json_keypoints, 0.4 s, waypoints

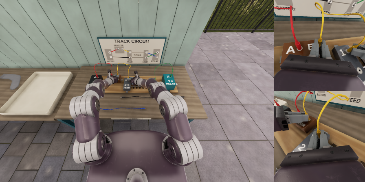R 685 85 73, 64 65 -40, 71 -70 1, 12. L 723 208 75, 86 -29 -41, -32 -95 -1, 12. Base. Camera 13 0 779, 59 0 -81, 1 -100 0
{"right": {"points": [607.8, 6.5, 121.8, 673.6, 95.6, 73.2, 696.1, 73.5, 73.4]}, "left": {"points": [619.5, 242.8, 124.0, 718.1, 192.8, 74.9, 728.3, 222.6, 75.2]}, "base": [0.0, 0.0, 0.000]}

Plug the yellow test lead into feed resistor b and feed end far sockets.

{"right": {"points": [606.6, 6.1, 104.5, 676.0, 90.4, 53.9, 690.3, 76.3, 54.0]}, "left": {"points": [618.7, 242.5, 108.0, 718.5, 198.1, 57.3, 725.1, 217.3, 57.4]}}
